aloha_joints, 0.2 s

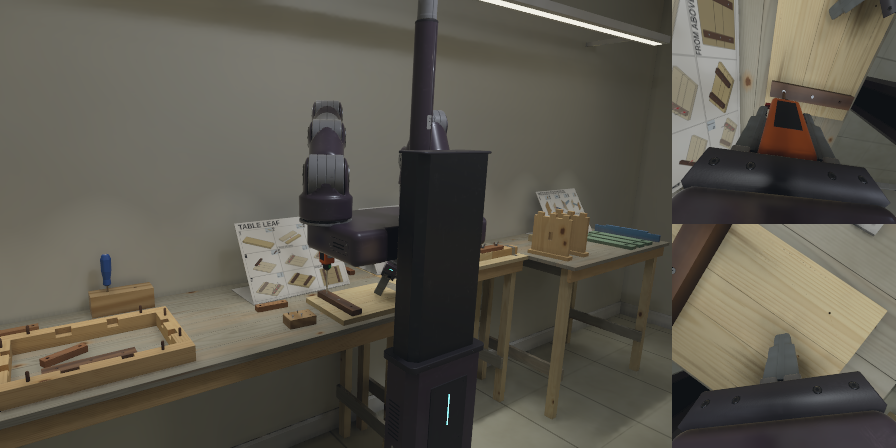R joints 24 36 83 63 116 25 -5, 343 -220 855, 30 29 -91, 71 -71 0, 0. L joints -32 55 1 100 3 24 120, 415 -43 1006, 0 -2 -100, -100 -2 1, 46. Torso joints 886. Base. Camera -877 774 1414, 82 -54 -20, -55 -84 2
[-0.564, 0.959, 0.013, 1.746, 0.058, 0.418, 2.097, 0.49, 0.415, 0.626, 1.457, 1.096, 2.018, 0.442, -0.085, 0.00, 0.886, 0.000, 0.000, 0.000]

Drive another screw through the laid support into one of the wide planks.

[-0.565, 0.980, 0.019, 1.736, 0.057, 0.399, 2.088, 0.39, 0.410, 0.660, 1.448, 1.074, 2.017, 0.439, -0.078, 0.00, 0.884, 0.000, 0.000, 0.000]
